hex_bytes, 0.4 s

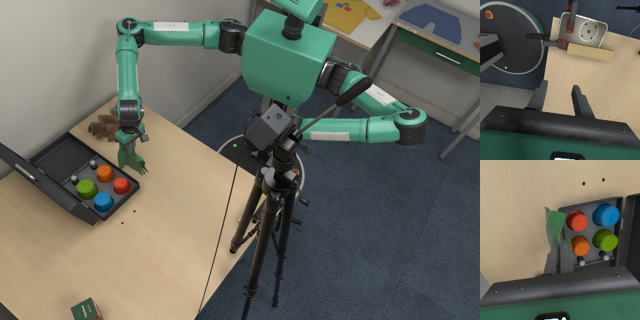R -307 1210 881, -8 99 -10, -57 -13 -81, 3. L 256 1172 852, -17 98 5, -54 -4 -84, 43. Base. Camera 1418, 9 81 58, 99 -11 0

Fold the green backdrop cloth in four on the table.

C0F79A8BF8467FD805F598058018018008008009B7800800800
